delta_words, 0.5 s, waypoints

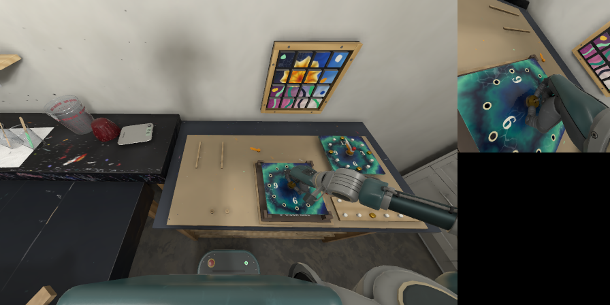R 257 585 258, 0 100 0, -46 0 89, 11, tips 18 29 107, 17 65 108, 7 45 63, -10 43 56, -22 41 51. Base. Head 0 54. Camera 1440, 0 81 59, 100 0 0

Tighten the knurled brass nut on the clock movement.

R left 1 near 3 cw 47 close 11t500513494i502487494m500500500r500500500l501499501 B500500500 E500500
